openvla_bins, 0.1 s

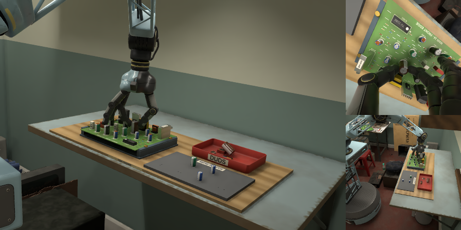R -126 21 1186, -11 96 26, -99 -14 10, 18, tips 0 -21 174, 30 94 176, 0 19 176, -30 95 176. Base. Camera 1213, 8 -96 -26

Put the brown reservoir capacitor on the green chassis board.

129 125 128 128 128 128 4 128 128 128 128 128 128 128 128 128 128 128 128 128 128 128
